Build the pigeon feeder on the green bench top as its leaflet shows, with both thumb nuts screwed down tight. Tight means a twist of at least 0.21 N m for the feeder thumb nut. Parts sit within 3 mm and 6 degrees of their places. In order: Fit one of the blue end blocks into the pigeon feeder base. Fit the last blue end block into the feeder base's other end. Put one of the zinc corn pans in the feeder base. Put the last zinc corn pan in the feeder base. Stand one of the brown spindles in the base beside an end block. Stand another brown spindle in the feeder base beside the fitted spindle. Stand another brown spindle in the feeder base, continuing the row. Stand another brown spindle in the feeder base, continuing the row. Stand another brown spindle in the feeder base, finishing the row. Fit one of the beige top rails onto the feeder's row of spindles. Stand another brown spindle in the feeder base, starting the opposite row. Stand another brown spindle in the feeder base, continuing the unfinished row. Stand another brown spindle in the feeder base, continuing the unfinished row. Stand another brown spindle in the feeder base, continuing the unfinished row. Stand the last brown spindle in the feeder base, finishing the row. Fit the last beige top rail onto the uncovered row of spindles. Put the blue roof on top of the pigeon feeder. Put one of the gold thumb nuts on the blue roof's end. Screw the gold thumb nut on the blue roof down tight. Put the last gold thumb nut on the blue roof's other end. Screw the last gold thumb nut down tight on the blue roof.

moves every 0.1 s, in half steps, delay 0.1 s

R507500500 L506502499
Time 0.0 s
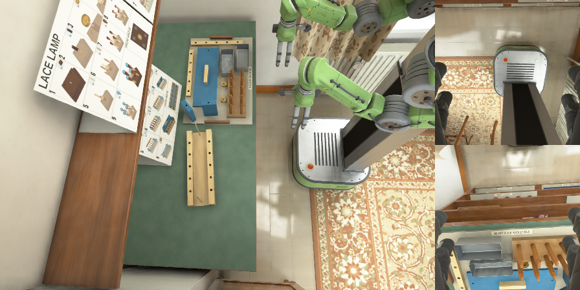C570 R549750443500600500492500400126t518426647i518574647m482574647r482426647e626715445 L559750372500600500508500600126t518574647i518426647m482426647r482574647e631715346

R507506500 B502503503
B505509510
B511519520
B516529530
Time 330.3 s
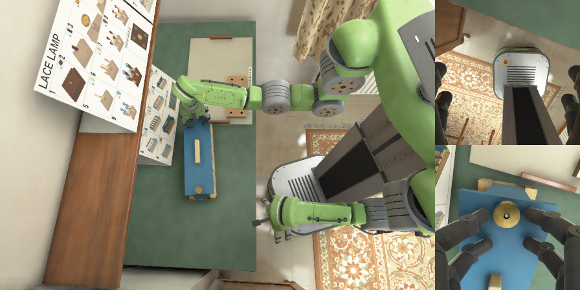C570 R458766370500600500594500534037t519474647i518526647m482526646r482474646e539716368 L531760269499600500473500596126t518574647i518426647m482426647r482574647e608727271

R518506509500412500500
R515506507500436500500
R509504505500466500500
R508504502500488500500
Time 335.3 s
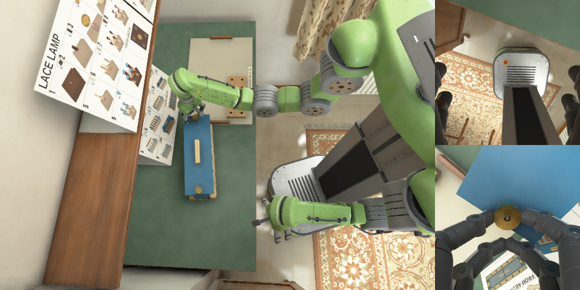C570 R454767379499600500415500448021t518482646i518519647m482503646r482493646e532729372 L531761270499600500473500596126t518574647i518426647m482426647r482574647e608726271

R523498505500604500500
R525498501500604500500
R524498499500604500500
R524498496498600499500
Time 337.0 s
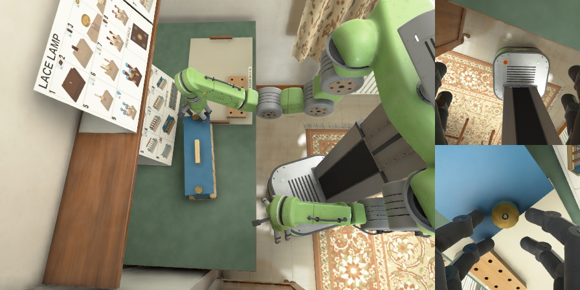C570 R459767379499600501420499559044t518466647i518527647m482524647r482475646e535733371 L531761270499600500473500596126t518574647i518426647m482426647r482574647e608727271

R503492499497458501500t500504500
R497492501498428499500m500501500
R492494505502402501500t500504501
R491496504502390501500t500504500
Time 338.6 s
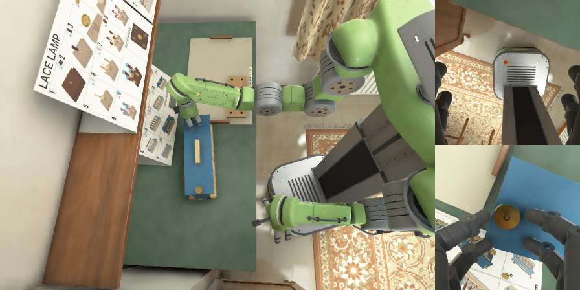C570 R453766373500600500551500414036t518474646i518526647m482526646r482474646e532720369 L531761269499600500473500596126t518574647i518426647m482426647r482574647e608727271

R521502489500390500500
R521502492500388500500
R524502496500388500500
R524502499500390500500
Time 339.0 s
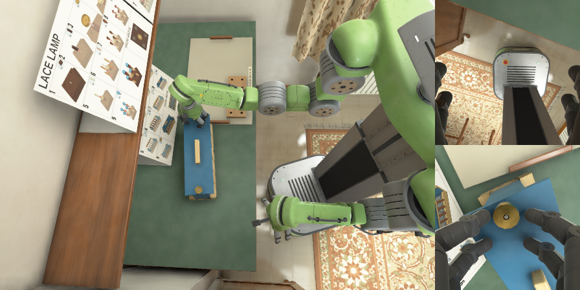C570 R455766371500600500597500475036t518474646i518526647m482526646r482474646e536718368 L531761269499600500473500596126t518574647i518426647m482426647r482574647e608727271

R525502501500390500500
R523502505500388500500
R521504508500392500500
R518506509500412500500
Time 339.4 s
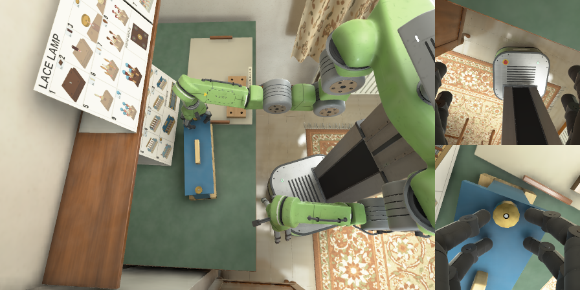C570 R459766371500600500586500551036t518474646i518526647m482526646r482474646e540715368 L531761269499600500473500596126t518574647i518426647m482426647r482574647e608727271

R514506508500438500500
R509504505500466500500
hold
R507502500
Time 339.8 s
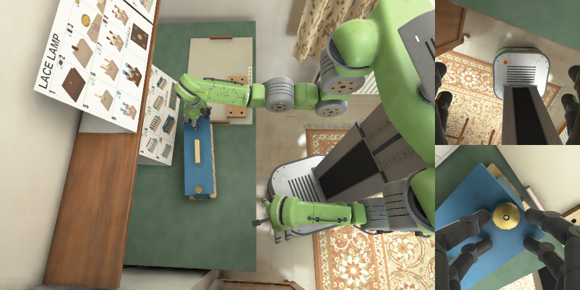C570 R460766372500600500560500580036t518474646i518526647m482526646r482474646e541713368 L531761269499600500473500596126t518574647i518426647m482426647r482574647e608727271

hold
R507502500501500503500
R507502500501498503500
R507504500500496500500t500502500i500497500m500498500r500502500
R507502500500496500500t500505500i500495500m500495500r500505500
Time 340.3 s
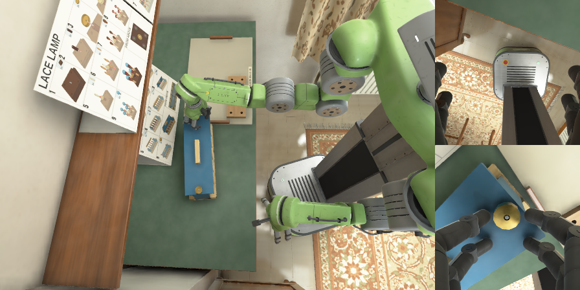C570 R460767372499600500560500580036t518474646i518526647m482526646r482474646e542713368 L531761269499600500473500596126t518574647i518426647m482426647r482574647e608727271

hold
Rt500505500i500495500m500496500r500505500
Rt500505500i500495500m500496500r500505500
Rt500505500i500495500m500496500r500505500
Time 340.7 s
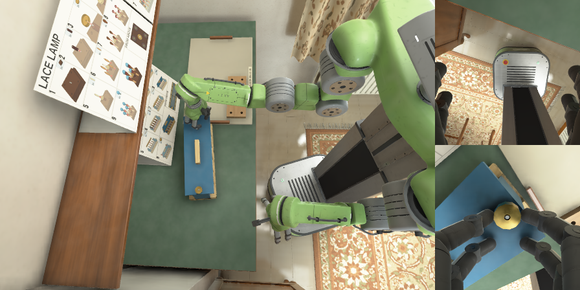C570 R460767372499600500558500581026t518479646i518522647m482521646r482479646e542713368 L531761269499600500473500596126t518574647i518426647m482426647r482574647e608727271

Rt500499500i500500499m500496500r500505500
Ri500500499m500496500r500505500
Rm500496500r500505500
Rm500496500r500505500
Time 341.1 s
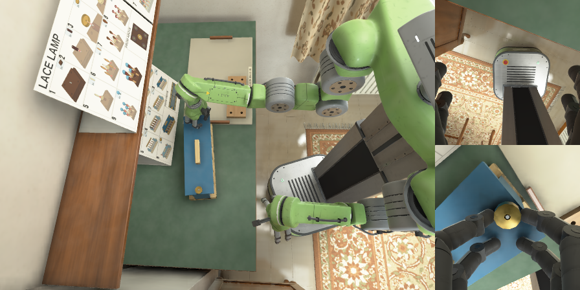C570 R460767372499600500558500581025t518479647i518521646m482517646r482484646e542713368 L531761269499600500473500596126t518574647i518426647m482426647r482574647e608727271

Ri500501500m500495500r500505500
Rr500505500
Rm500495500r500505500
Rm500495500r500505500
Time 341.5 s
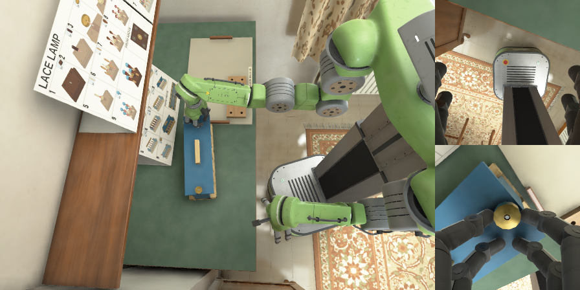C570 R460767372499600500558500581026t518479647i518522646m482512646r482490647e542713368 L531761269499600500473500596126t518574647i518426647m482426647r482574647e608727271

Rm500495500r500504500
Rm500495500r500503500
Rt500504499i500495499m500495498r500505498
Rt500511497i500486496m500487494r500514493
Rt500517494i500478492m500479488r500522487
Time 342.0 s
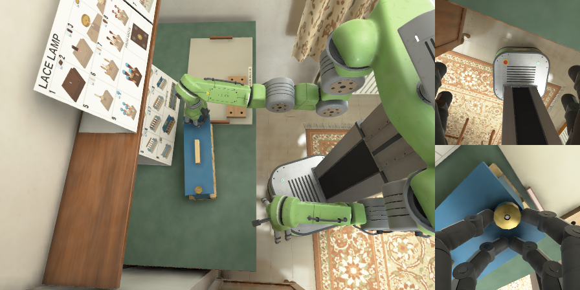C570 R460767372499600500558500581024t518480647i518521646m482507647r482494647e542713368 L531761269499600500473500596126t518574647i518426647m482426647r482574647e608727271

Rt500517493i500478491m500478488r500523487
R507502500500502500500i500478491m500478488r500523487
R506502499500518500500
R502502497500540500500
R499502494500568500500
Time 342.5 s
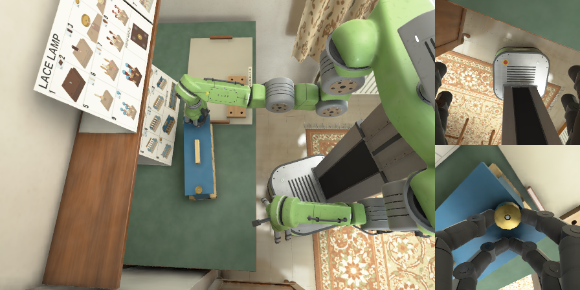C570 R460767372500600500562500579021t518482646i518519646m482506646r482496646e542713368 L531761269499600500473500596126t518574647i518426647m482426647r482574647e608727271

R495502492500590500500
R494502494500602500500
R492502498500604500500
R493502500499604502500
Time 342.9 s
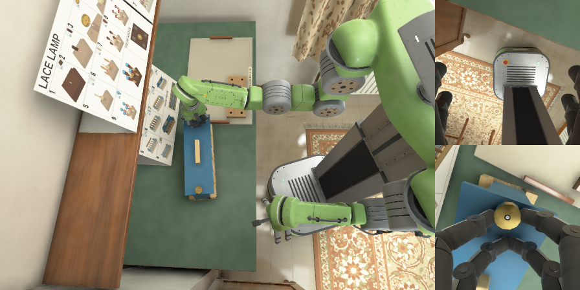C570 R458767370500600500595500532021t518482646i518519646m482506646r482496646e539716368 L531761269499600500473500596126t518574647i518426647m482426647r482574647e608727271

R492500502499604502500
R494500506500604500500
R495500509500604500500
R496500510500602500500
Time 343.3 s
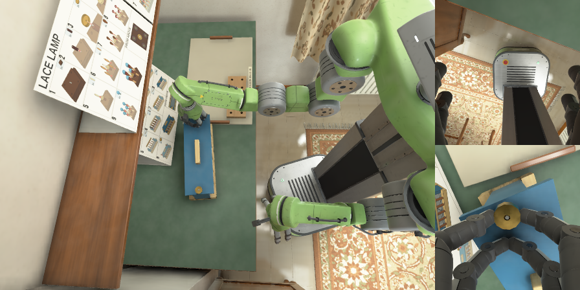C570 R454767371500600500588501452021t518482646i518519646m482506646r482496646e534720368 L531761269499600500473500596126t518574647i518426647m482426647r482574647e608727271

R497500512499604502500
R501500514499604502500
R502500515500604500500
R507500516498602499500
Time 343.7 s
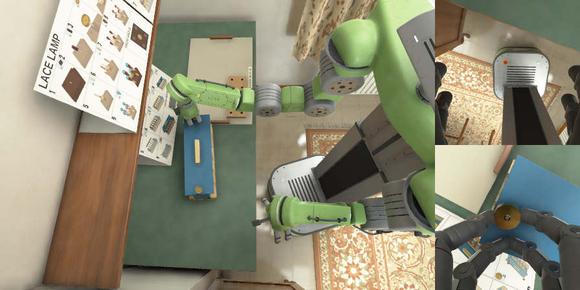C570 R452767373499600500542501409021t518482646i518519646m482506646r482496646e532723369 L531760270499600500473500596126t518574647i518426647m482426647r482574647e608727271

R509500515498604499500e463504503
R512500515500604500500e468502502
R515500514500604500500
R518498513500602500500
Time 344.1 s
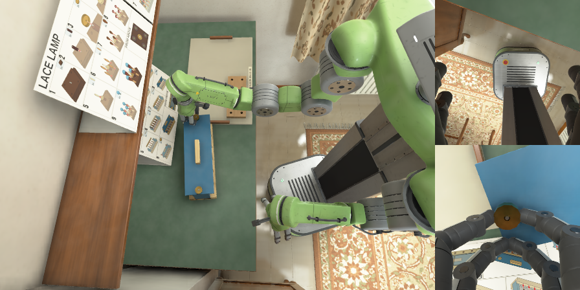C570 R452767376500600500470500405021t518482646i518519646m482506646r482496646e531725370 L531761270499600500473500596126t518574647i518426647m482426647r482574647e608727271

R520498510500602500500
R521500508500602500500
R522500506497604501500
R524498503497604501500
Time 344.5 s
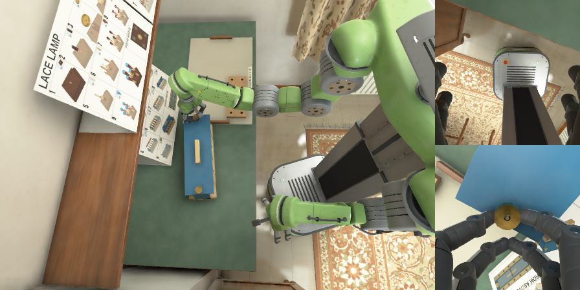C570 R454767379499600501414500449021t518482646i518519646m482506646r482496646e532729371 L531760270499600500473500596126t518574647i518426647m482426647r482574647e608727271

R523498500500602500500
R523500498501602498500
R522498495498600499500
R520498494498582499500
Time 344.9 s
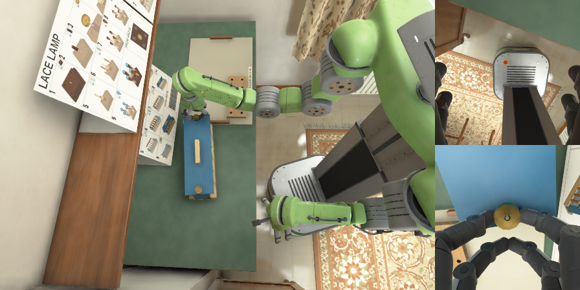C570 R458767379499600501404499528021t518482646i518519646m482506646r482496646e534733372 L531760270499600500473500596126t518574647i518426647m482426647r482574647e608727271

R517498492497560501500t501513495i499484494m500483491r500517491
R511498493497534501500t500504499i500494499m500494498r500506498
R509498496t500499500i500501500m500501500r500499500
Rm500501500r500499500
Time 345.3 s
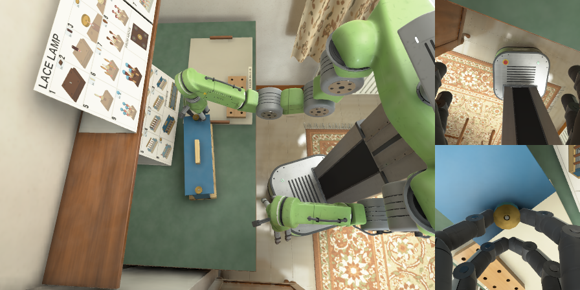C570 R459767379499600501419498559022t518481646i518519646m482506646r482495646e535733371 L531761269499600500473500596126t518574647i518426647m482426647r482574647e608727271

Rt500499499i500502499m500502499r500499499
Rt500499500i500503500m500502500r500498500
Rt500495500i500506500m500507500r500493500
Rt500490500i500509501m500516500r500484500
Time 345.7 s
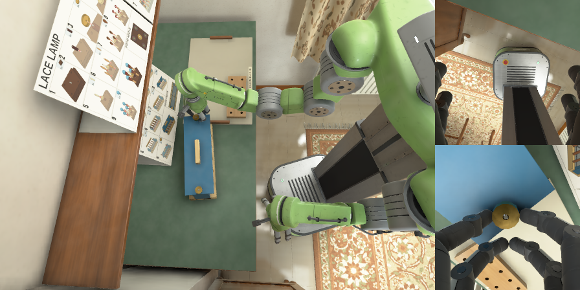C570 R459767379499600501420499560027t518478646i518521646m482509646r482493646e535733371 L531761269499600500473500596126t518574647i518426647m482426647r482574647e608727271

Rt500489500i500506501m500515500r500483500
Rt500491500i500502500m500511500r500487500
R509498494498498499500i500499500r500493500
R506496494498480499500t500503500i500498500
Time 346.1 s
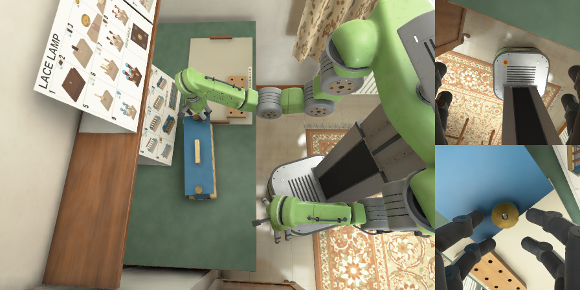C570 R459767379499600501419499559045t518466646i518527646m482525646r482476646e535733371 L531760270499600500473500596126t518574647i518426647m482426647r482574647e608727271

R502494497498458499500
R498494503500428500500t500505500
R493494507502402501500t500505500
R491496504502390501500t500503499i500495499m500496499r500504499
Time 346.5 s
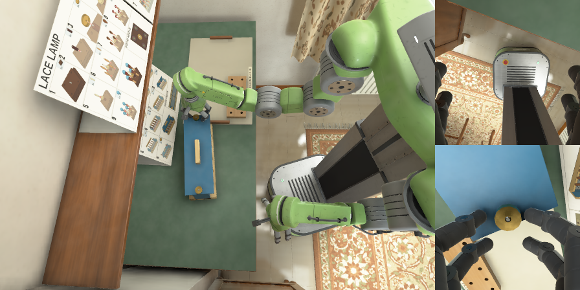C570 R458766379500600500404500526039t518471646i518526647m482526646r482475646e534731371 L531761269499600500473500596126t518574647i518426647m482426647r482574647e608727271

R490496501500388500500t500508498i500487497m500487497r500512497
R490498496500390500500t500501500i500498500m500499500r500501500
R493500493502390501500i500505501m500505501r500495501
R496500488502388501500i500507501m500508502
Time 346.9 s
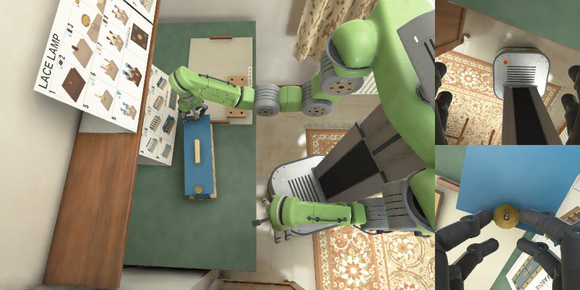C570 R454766379500600500413500450029t518476646i518521646m482520645r482480645e532727372 L531761270499600500473500596126t518574647i518426647m482426647r482574647e608727271

R498498487502388501500r500496501
R499498486500388500500i500502500
R502500485500388500500
R505500484500390500500i500499500
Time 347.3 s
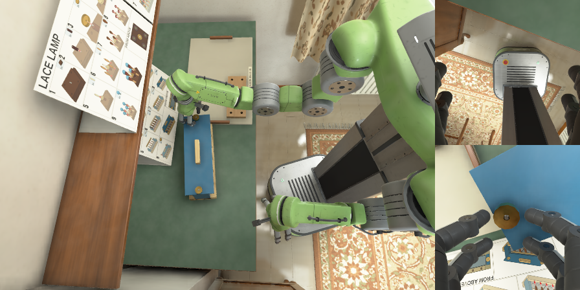C570 R452766376500600500475500403036t518474646i518527646m482526647r482474646e531724371 L531760269499600500473500596126t518574647i518426647m482426647r482574647e608727271

R509500482502390501500
R513500482502390501500
R516500486502388501500
R519502488500388500500
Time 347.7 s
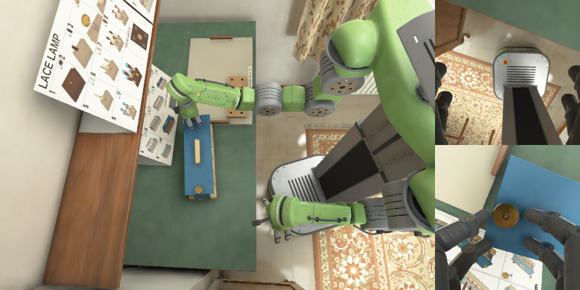C570 R453766372499600500559501419036t518474646i518526646m482526647r482474647e533720369 L531761269499600500473500596126t518574647i518426647m482426647r482574647e608727271

R521502489500390500500
R521502492500390500500
R521500496500388500500
R522500499500388500500
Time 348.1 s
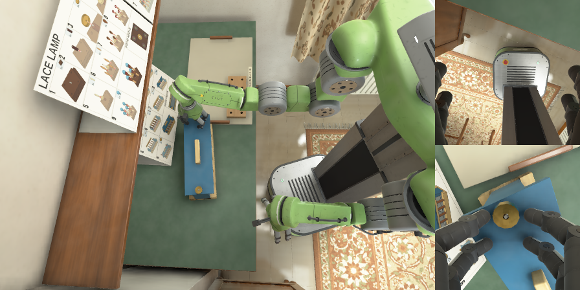C570 R455766370499600500597501475036t518474646i518526646m482526647r482474647e536718368 L531761269499600500473500596126t518574647i518426647m482426647r482574647e608727271

R524502503502390501500
R525504506502390501500
R522504506500392500500
R516506508501412498500
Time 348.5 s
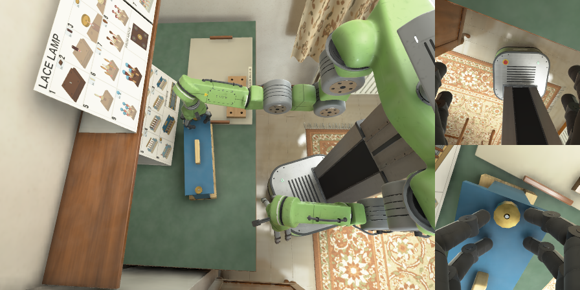C570 R459766371499600500586501551036t518474646i518526646m482526647r482474647e540715368 L531761269499600500473500596126t518574647i518426647m482426647r482574647e608727271

R515506507500436500500
R510506506500466500500
hold
R507502500
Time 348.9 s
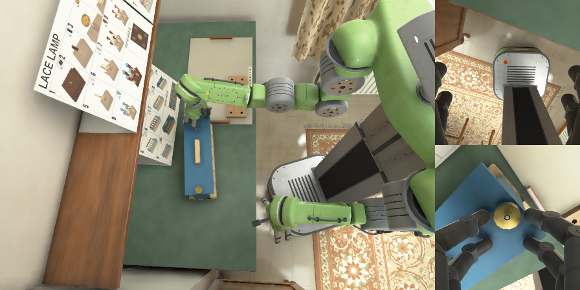C570 R460767372500600500560500580035t518474646i518526646m482526647r482474647e542713368 L531761269499600500473500596126t518574647i518426647m482426647r482574647e608727271

hold
hold
R507502500500496500500
R509502501502492501500t500502500i500498500m500497500r500503500
R508502502502492501500t500504500i500495500m500495500r500505500
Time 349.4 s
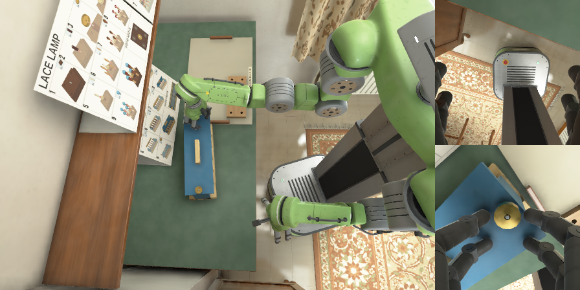C570 R460767372500600500559500580035t518474646i518526646m482526647r482474647e542713368 L531760269499600500473500596126t518574647i518426647m482426647r482574647e608727271

Rm500495500r500505500
Rt500504500i500495500m500495500r500505500
Rt500504500i500495500m500495500r500505500
Rt500504500m500495500r500505500
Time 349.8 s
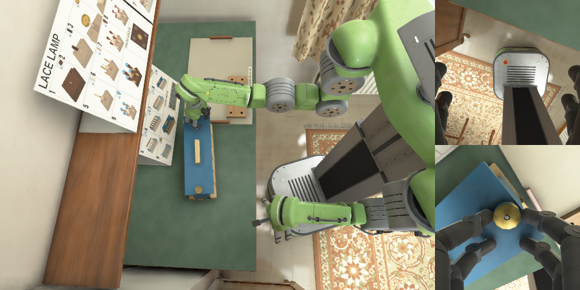C570 R460767372500600501557500582027t518478646i518521646m482521647r482479647e542713368 L531760269499600500473500596126t518574647i518426647m482426647r482574647e608727271

Rt500499500i500501500m500495500r500505500
Ri500501500m500495500r500505500
Rm500495500r500505500
Rm500495500r500505500
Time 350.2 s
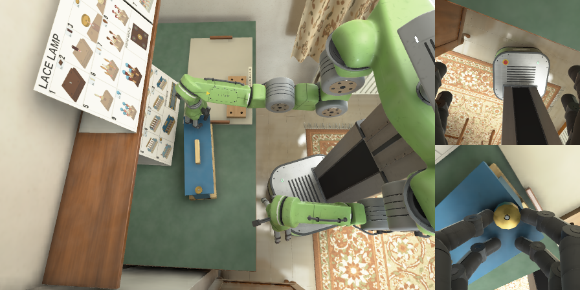C570 R460767372500600501557500582026t518479646i518521647m482514647r482486647e542713368 L531761269499600500473500596126t518574647i518426647m482426647r482574647e608727271

Rm500494500r500505500
Rm500494500r500505500
Rm500494500r500505500
Rm500495500r500505500
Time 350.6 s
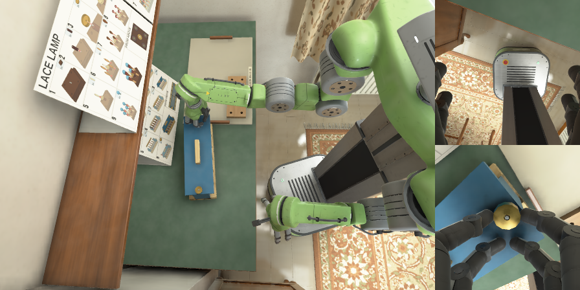C570 R460767372500600501557500582027t518478646i518521647m482509647r482491647e542713368 L531761269499600500473500596126t518574647i518426647m482426647r482574647e608727271

Rt500505498i500491497m500492496r500508496
Rt500501500i500497499m500497499r500503499
Ri500499500
Rt500504499i500492498m500490496r500510496
Rt500511496i500483494m500481490r500518491
Rt500515494i500477490m500476486r500524487
R506502499500504500500
R505502496500520500500t500514495m500476487
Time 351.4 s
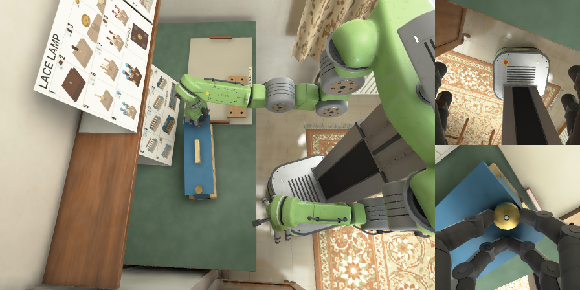C570 R460767372500600501557500582021t518481645i518518646m482505646r482494646e542713368 L531760270499600500473500596126t518574647i518426647m482426647r482574647e608727271

R503502495499540502500i500478491
R498502492499566502500
R495502492500590500500
R493500493500600500500
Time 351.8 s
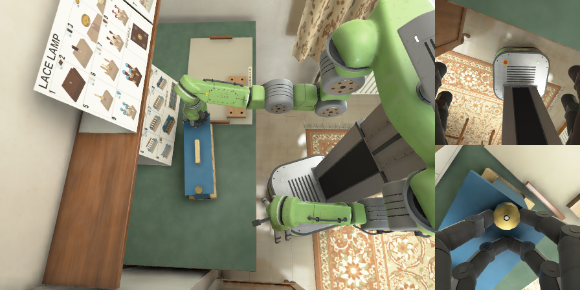C570 R459767371500600500587500550021t518481646i518518646m482505647r482494646e540715368 L531760270499600500473500596126t518574647i518426647m482426647r482574647e608727271

R491500495500602500500
R491500499499604502500
R490500501499604502500
R492500505499604502500
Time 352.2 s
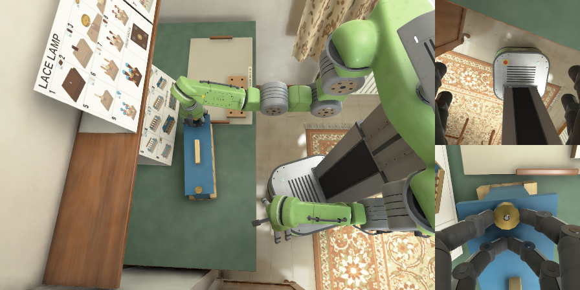C570 R456767370499600500598501479021t518481646i518518646m482505647r482494646e537719368 L531761269499600500473500596126t518574647i518426647m482426647r482574647e608727271

R493500507500602500500
R494500510500604500500
R497500512500604500500
R501500514499604502500
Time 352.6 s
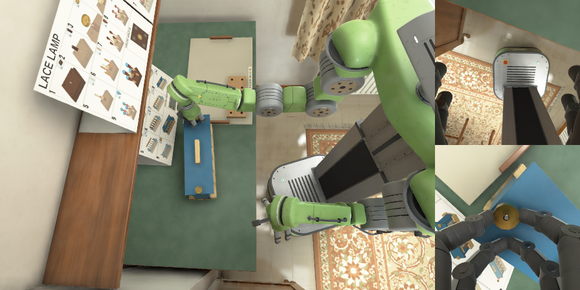C570 R453767372500600500566501425021t518481646i518518646m482505647r482494646e534721368 L531761269499600500473500596126t518574647i518426647m482426647r482574647e608727271

R502500515500602500500
R504500517500602500500
R507500516500600500500
R510500514500582500500
